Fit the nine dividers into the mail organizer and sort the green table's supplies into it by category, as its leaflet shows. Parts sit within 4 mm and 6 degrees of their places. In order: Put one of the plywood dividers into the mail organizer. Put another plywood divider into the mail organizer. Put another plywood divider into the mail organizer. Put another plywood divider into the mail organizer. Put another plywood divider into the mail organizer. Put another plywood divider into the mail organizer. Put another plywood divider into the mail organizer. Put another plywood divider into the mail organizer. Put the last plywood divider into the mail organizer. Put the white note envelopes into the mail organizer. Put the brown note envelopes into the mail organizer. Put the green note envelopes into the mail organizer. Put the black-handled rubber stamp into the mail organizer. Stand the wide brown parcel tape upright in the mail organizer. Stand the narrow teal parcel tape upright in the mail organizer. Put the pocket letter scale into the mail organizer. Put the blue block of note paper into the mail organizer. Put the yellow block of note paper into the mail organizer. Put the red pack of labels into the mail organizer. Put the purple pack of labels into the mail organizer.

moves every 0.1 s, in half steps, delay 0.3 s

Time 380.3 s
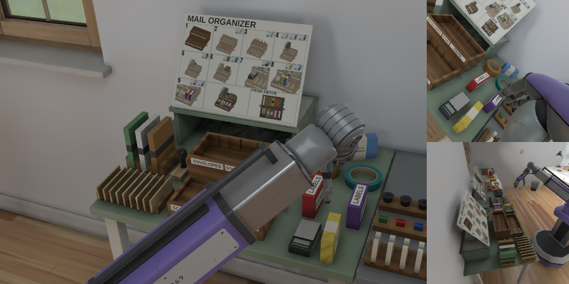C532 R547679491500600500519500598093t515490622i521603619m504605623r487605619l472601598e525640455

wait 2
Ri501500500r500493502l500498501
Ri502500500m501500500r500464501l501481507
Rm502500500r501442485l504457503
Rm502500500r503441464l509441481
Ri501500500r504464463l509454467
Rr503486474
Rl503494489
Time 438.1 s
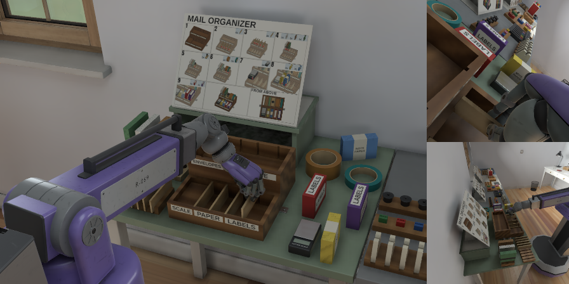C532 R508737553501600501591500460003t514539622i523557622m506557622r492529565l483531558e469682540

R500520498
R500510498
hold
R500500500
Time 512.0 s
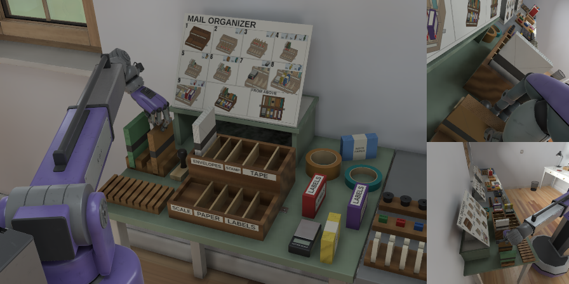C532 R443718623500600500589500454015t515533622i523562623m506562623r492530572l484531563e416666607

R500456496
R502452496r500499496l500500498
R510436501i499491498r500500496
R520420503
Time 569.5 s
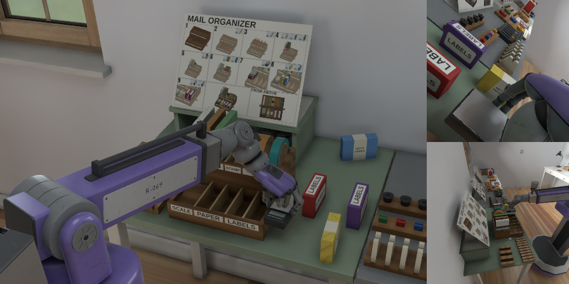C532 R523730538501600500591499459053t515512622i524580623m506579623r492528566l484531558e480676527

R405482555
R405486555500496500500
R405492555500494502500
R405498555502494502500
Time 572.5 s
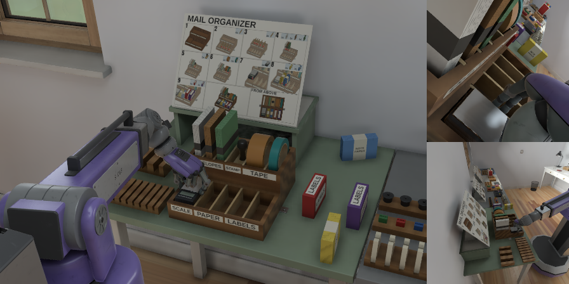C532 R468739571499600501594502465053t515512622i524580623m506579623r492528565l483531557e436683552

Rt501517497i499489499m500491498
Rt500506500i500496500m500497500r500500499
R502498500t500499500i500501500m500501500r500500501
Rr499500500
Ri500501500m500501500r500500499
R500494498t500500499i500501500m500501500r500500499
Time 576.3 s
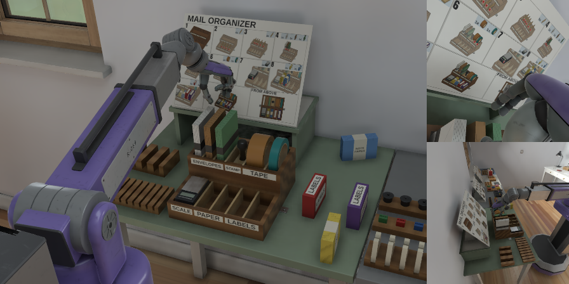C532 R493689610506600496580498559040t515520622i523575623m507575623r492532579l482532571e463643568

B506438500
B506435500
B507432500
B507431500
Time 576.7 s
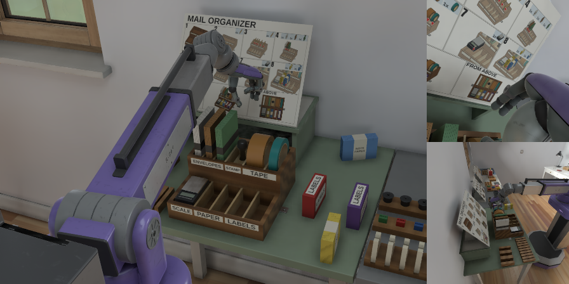C532 R516689602506600496581498559040t515520622i523575623m507575623r492532579l482532571e486643561

B507432499
B506434499
B506438500
B505442500
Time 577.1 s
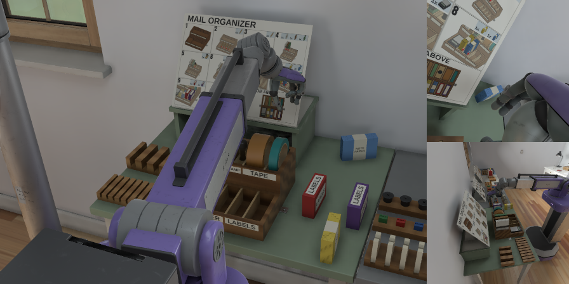C532 R544689593506600496581498559040t515520622i523575623m507575623r492532579l482532571e514643551

B505449500
B504457500
B503466500
B502474500
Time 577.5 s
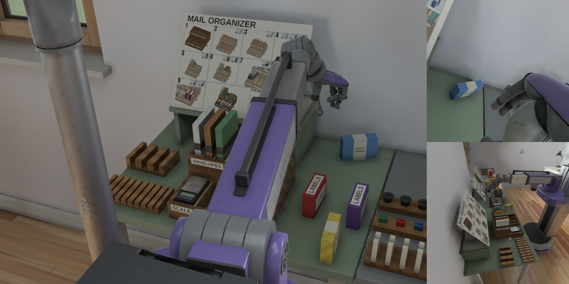C532 R569689584505600496581498559040t515520622i523575623m507575623r492532579l482532571e538643543

B502484500
hold
hold
hold
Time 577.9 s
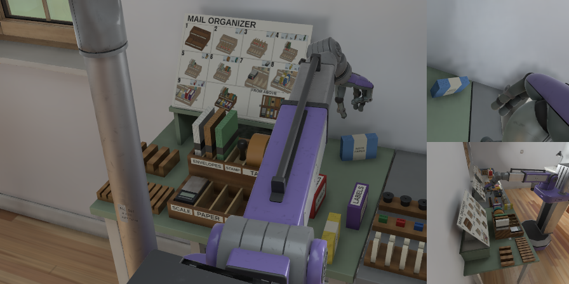C532 R580689580505600496581498559040t515520622i523575623m507575623r492532579l482532571e549643539

hold
hold
R507510512500496500500
R512522531500492500500
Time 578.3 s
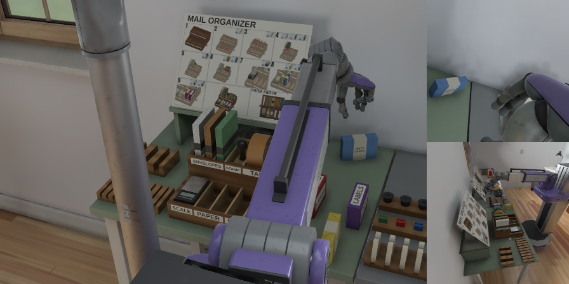C532 R579689581506600496581498559040t515520622i523575623m507575623r492532579l482532571e549643539

R518532543500482498500
R522536547500472498500
R522538547500466498500
R522536547500464498500
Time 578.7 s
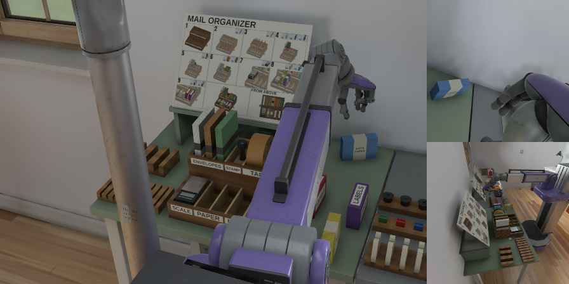C532 R581694587506600496576498564040t515520622i523575623m507575623r492532579l482532571e552646544

R520536545500464498500
R520536545500464498500
R522538545500464498500
R522538545498464498500
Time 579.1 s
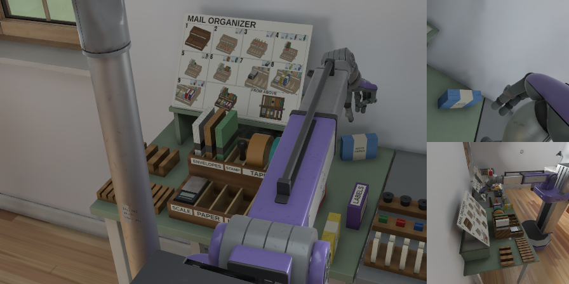C532 R586702597509600496558498582040t515520622i523575623m507575623r492532579l482532571e560653550

R520536545498464498500
R520538545500464498500
R520540543500464498500
R518540541500464498500
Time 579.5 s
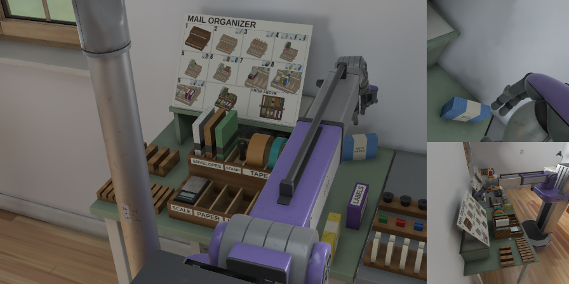C532 R590711608512599497534499594040t515520622i523575623m507575623r492532579l482532571e569660558

R518544537500466500500
R516544533500468500500
R513548527500474498500
R509548521500480498500
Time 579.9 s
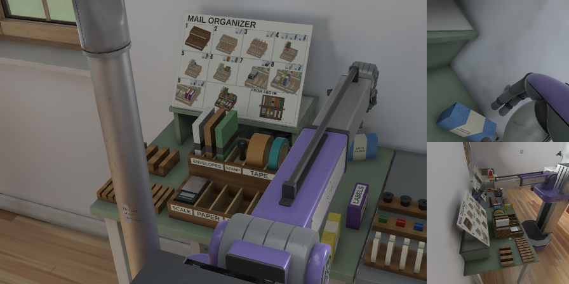C532 R594720617513599499509500600040t515520622i523575623m507575623r492532579l482532571e578668566

R505538510500490500500
R502524502
R500510498
hold
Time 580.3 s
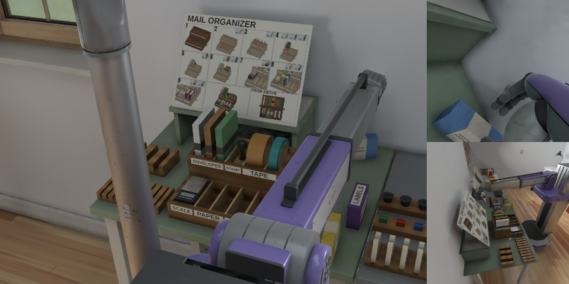C532 R596730622514599500494501600040t515520622i523575623m507575623r492532579l482532571e583677571

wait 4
R500496496
hold
hold
hold
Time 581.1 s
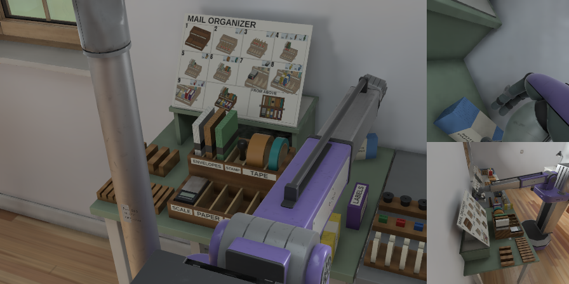C532 R596732622514599500494500600040t515520622i523575623m507575623r492532579l482532571e583678571

R500510498
R500522498500498500500
R500528500
R500526498t500501500i500499500m500498500
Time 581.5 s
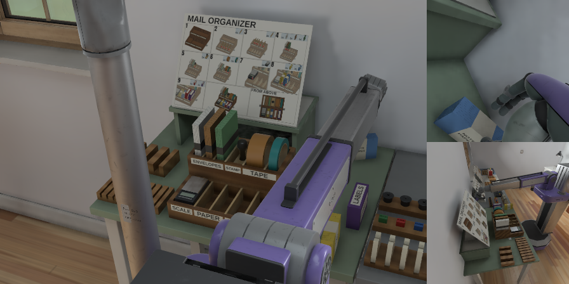C532 R596732622514599500494500600040t515520622i523575623m507575623r492532579l482532571e583679571

R500518498t500504500i500496500m500495500
R500506498
Rt500504500i500496500m500495500
Rt500503500i500496500m500495500
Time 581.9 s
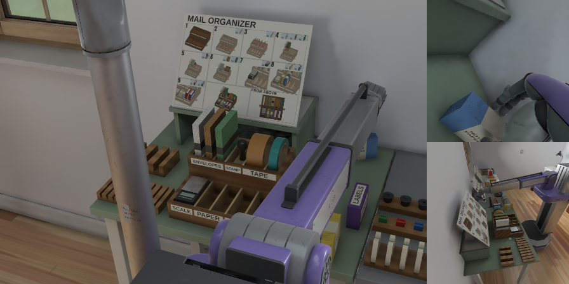C532 R596738622514599500494500600037t515522622i523574623m507573623r492532579l482532571e583684571

Rt500503500i500496500m500495500
Rt500503500i500496500m499500500
Rt500499500i500496500m500501500
Rt500505499i500498500m500496499r500500499
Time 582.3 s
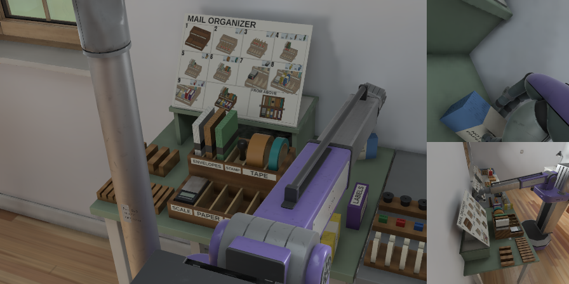C532 R596738622514599501494500600028t515525622i523569623m507568623r492532579l482532571e583684571

Rt501515495i499493498m500490497r500499496l501499497
Rt502524491i499489497m499487495l501499496
Rt502525491i499488497m499487495r500499496l502499496
Ri499487497m499486495r500499496l502499496
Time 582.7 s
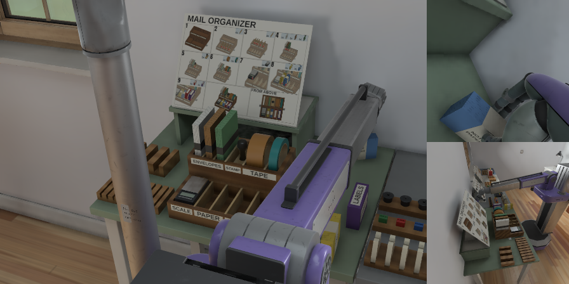C532 R596738622514599500494500600026t515526622i523567623m506567623r492531578l482532570e583684571

R500494498r500499496l502500496
R500476496i498488497m500487495r500499496l501499496
R498452494r500499496l501499496
R495422484502498500500r500499496l500500497
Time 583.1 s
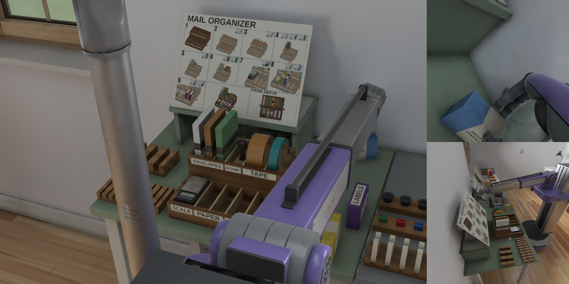C532 R596738622514599500494500600025t515527622i524566623m506566623r492530573l484531564e583684571

R490402469500494500500r500499496l500500498
R481400451500486500500r500499496l500500498
R473408436500480500500r500500496l500501498
R464416424500476500500
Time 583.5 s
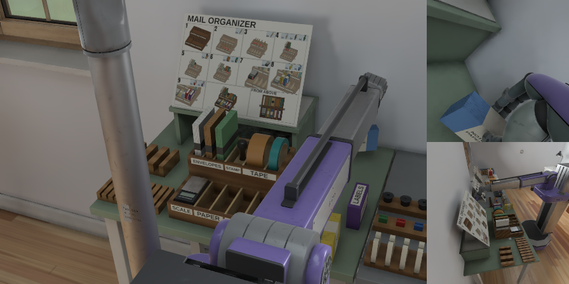C532 R594724619514599501492500600025t515527622i523566623m507566623r492529569l484530559e582672568

R456426420500472502500
R448434417500470502500t503524491i499489497m499488495r500500497
R440442417498472502500
R434448416498472500500
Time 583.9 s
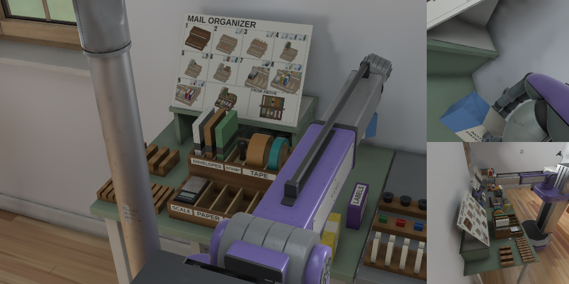C532 R587707604514599504475500597025t515527622i523566623m507566623r492529566l483531557e579657554

R428452418498470500500
R422458422498470502500
R418462426500472502500
R412468431500472502500
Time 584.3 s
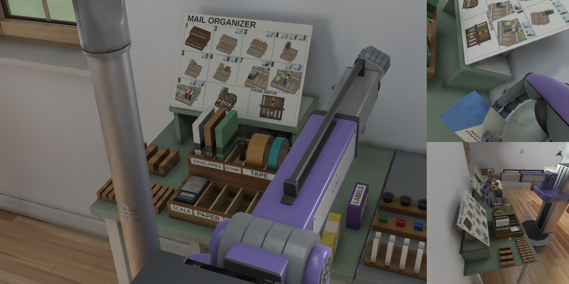C532 R574696587514599507456500590025t516527621i524567623m507566623r492529564l483531557e571647538

R407470435498470502500
R403476443498470502500
R399480447498472502500
R394486452498472502500
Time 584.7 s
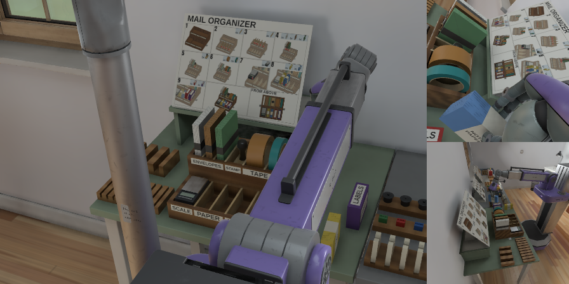C532 R555689573512599509438500578025t516527621i524567623m507566623r492529564l483531557e559642526

R390492458500470502500
R390500468500470502500
R389510474498472502500
R389522482498472502500
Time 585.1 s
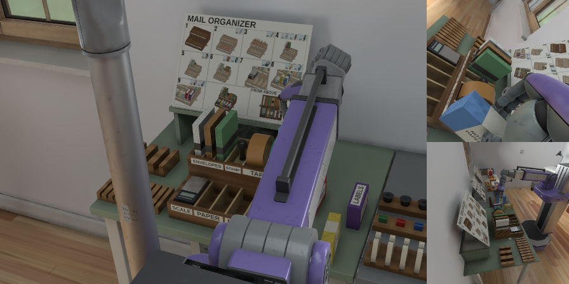C532 R533686563510599511423500564025t516527621i524567623m507566623r492529564l483531557e544640519

R392532488500474502500
R400548495500480502500
R410564499500486502500
R424582504500490502500
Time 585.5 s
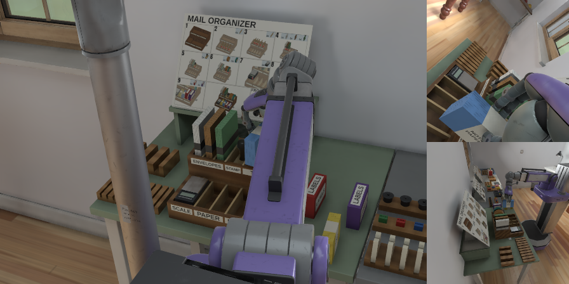C532 R510691559508599512412501548025t516527621i524567623m507566623r492529564l483531557e528644518

R442592505
R464590502
R482580501
R492562500
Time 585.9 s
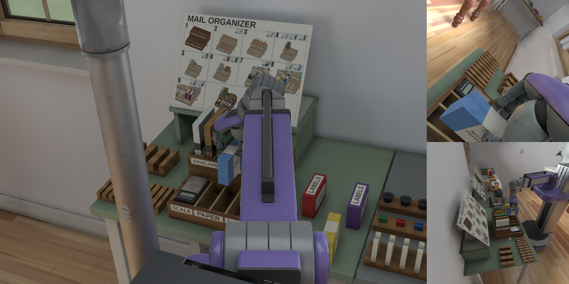C532 R493707560506599512409501541025t516527621i524567623m507566623r492529564l483531557e516657521

R498538500
R500518498
R500506498
hold
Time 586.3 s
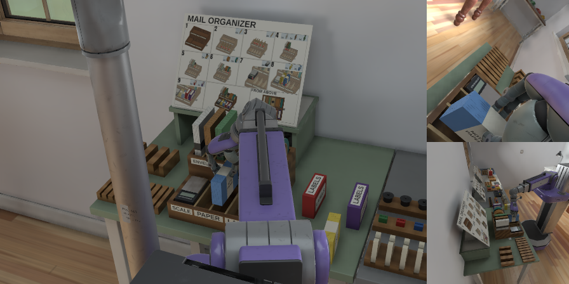C532 R491721560506599512409500541025t516527621i524567623m507566623r492529564l483531557e514668521

Rt501523491
hold
hold
R502508500502498498500
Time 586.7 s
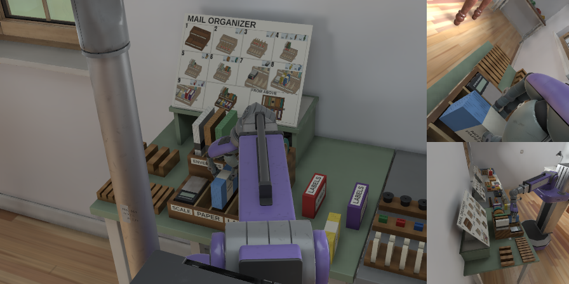C532 R491722560506599512409500541025t516527621i524567623m507566623r492529564l483531557e514669521

R502520500502498496500
R500528500
R500532498
R500534498
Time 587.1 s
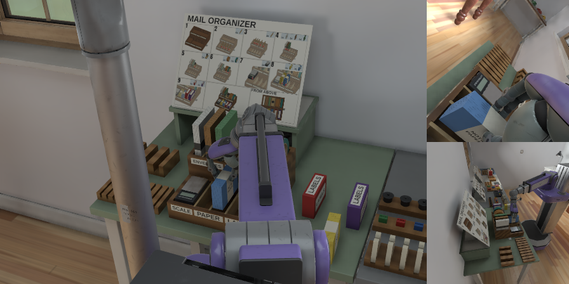C532 R491725561507599513408501540025t515527621i524567623m507566623r492529564l483531557e513671521

R502532498502500500500
R502526498
R502520498
R500512498
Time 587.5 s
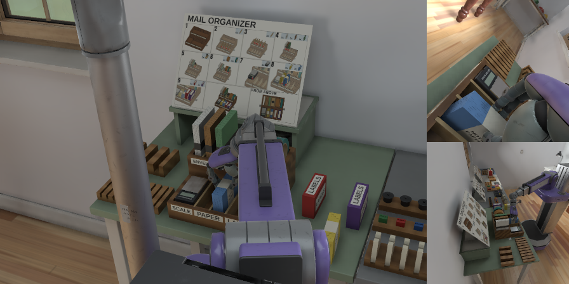C532 R491732561507599514408501540025t515527621i524567623m507566623r492529564l483531557e513677521

hold
hold
hold
Rt501512497i499494499m500493498r500500499
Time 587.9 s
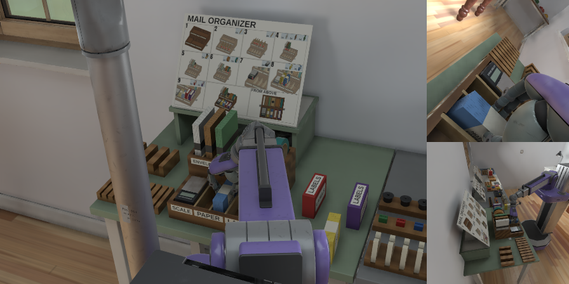C532 R491735561507599514408501540025t515527621i524567623m507566623r492529564l483531557e513680521

R502496498t501500500i500501500m500501500r500500499
Rt500499500r499500500
Rr499500500
Rt500500499i500501500m500500499r500500499
R500494498t500499500m500501500r500500499
R500480498t500497500i500503500m500504500
R504466496t500497500m500503500
R517456491i500501500m500503500r500500502l500500502
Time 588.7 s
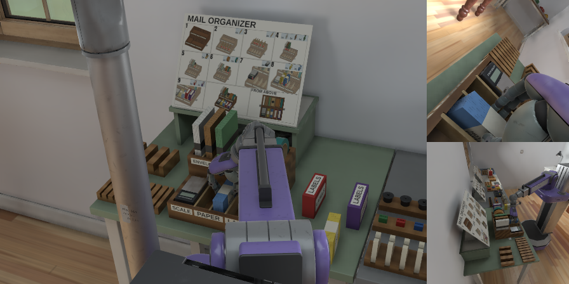C532 R491735561507599514408501540029t516525621i524569623m507569623r492529565l483531557e513679521

R535448484i500502500m500503500r500500503
R560450471t500498500i500503500m500503500r499501509l500500506
R580456460498500500500i500503500l500501510
R591468453496498502500i500502500r499502508l499501507
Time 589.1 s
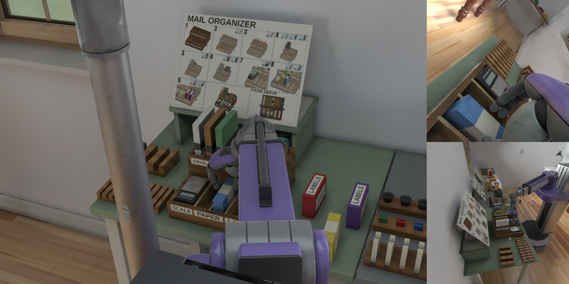C532 R493728560508599514408501540035t515522621i524571623m507572623r492529566l483531558e516672519

R595476451492498504500r500501503
R597484447490496503500r500501502l500501502
R595490447488496503500r500501502l500501504
R595496445488496503500
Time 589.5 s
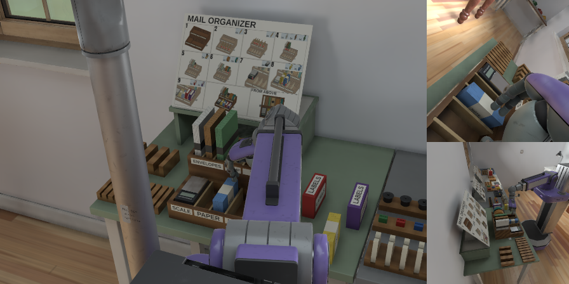C532 R510720551506599513408501539040t515520621i524574623m507575623r491530576l482532566e531667512

R595504443488496503500l500500502
R595512441490496503500l500500501
R593520441490498503500
R587528441
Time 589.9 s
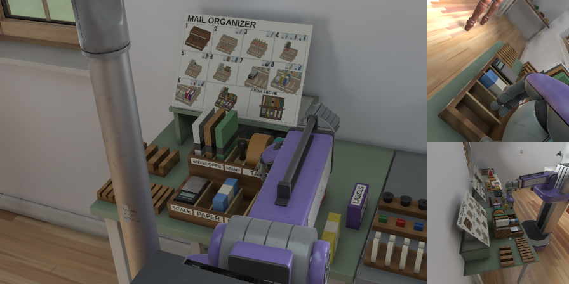C532 R529718540503600506407500537040t515520621i524575623m507575623r491531578l482533570e548666506

R579534444496498500500
R563538453
R548542462
R527536477
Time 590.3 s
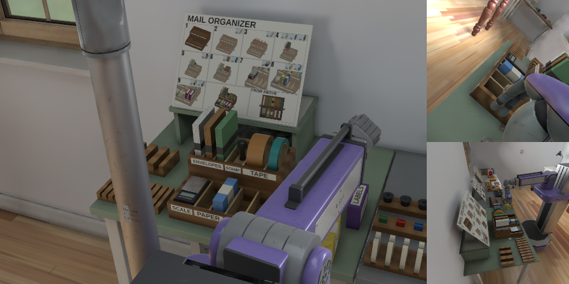C532 R548723527500600501407499536040t515520621i524575623m507575623r491531578l482532570e564670498

R513526491
hold
hold
R500500498
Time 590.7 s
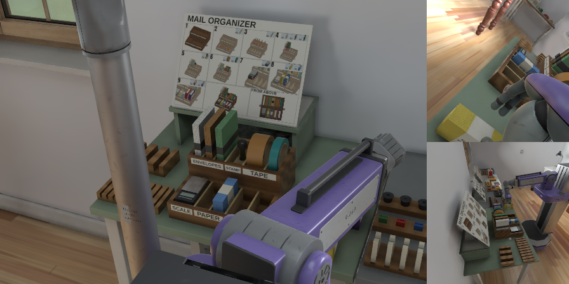C532 R556731521500600500406500535040t515520621i524575623m507575623r491531578l482532570e569676495

hold
hold
hold
R500500500
hold
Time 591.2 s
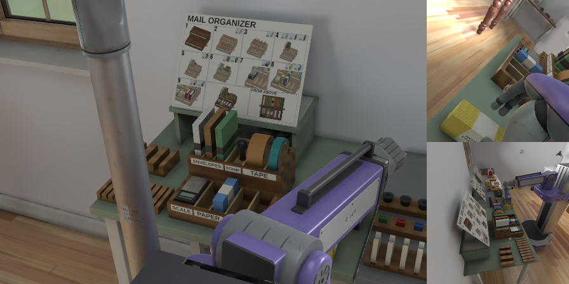C532 R557732521500600500406500535040t515520621i524575623m507575623r491531578l482532570e569677495

R500500500
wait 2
R500510498
R500522498
R500528498
R500526498500502500500t500501501i500499500m500498500
R500516498t500504501i500496500m500495500
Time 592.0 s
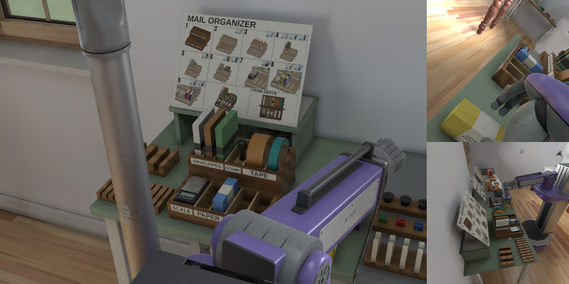C532 R557734521500600500406500535040t515520621i524575623m507575623r491531578l482532570e569679495

R500506498m500495500
Rt500505500i500497500m500495500
Rt500505500i500497500m500495500
Rt500505500i500497500m500497500
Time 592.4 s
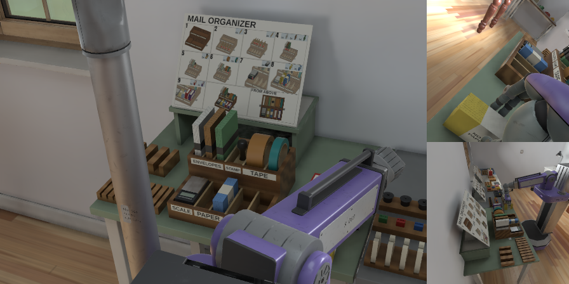C532 R557738521500600500407500536033t515523622i524571623m507571623r491531578l482532570e569682495

Rt499500500i500496501m499500500
Ri500496500
Rt500508498i499499500m500495499r500500499
Rt502519494i499495498m500490497r500499496l501499498
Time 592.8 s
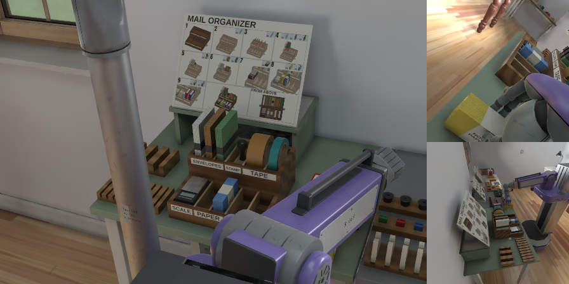C532 R556738521500600500407500536028t515526623i524569623m507569623r491531578l482532570e569682495

Rt503527490i498490497m500486495l502499496
Rt503526490i499488497m499485494r500499496
Ri499487497r500499496l502500496
R500496500r500499496l501499496
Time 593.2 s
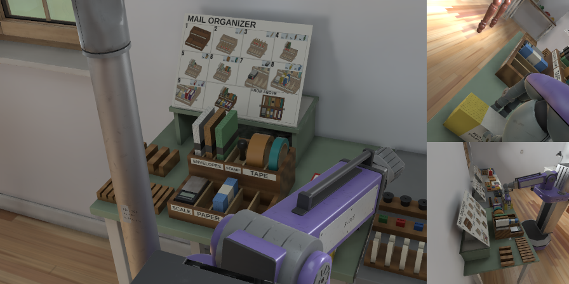C532 R557738521500600500407500536025t516528622i524568623m507568623r491531576l482532568e569682495

R498480502i498488497r500499496l501499496
R490460507r500499496l501499496
R467446522t502524491r500499496l501500497
R444442539r500499496l500500497
